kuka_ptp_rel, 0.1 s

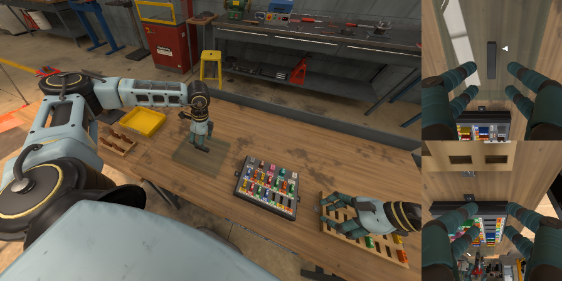R joints 87 84 -103 121 -74 62 25, 371 -249 97, -3 46 -89, -100 -6 0, 34, tips 18 -25 131, 19 25 131, -19 25 131, -19 -25 131. L joints 91 63 -100 116 -94 81 57, 424 241 113, 0 0 -100, 100 6 0, 38, tips 19 27 131, 19 -27 131, -19 -27 131, -19 27 131. Torso joints 773. Base. Camera 119 35 586, 54 29 -79, 47 -88 0

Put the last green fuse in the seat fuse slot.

R: PTP_REL {A1 -0.40, A2 1.63, A3 0.63, A4 -2.94, A5 1.54, A6 1.90, A7 -4.49}
L: GRIP(37.9)
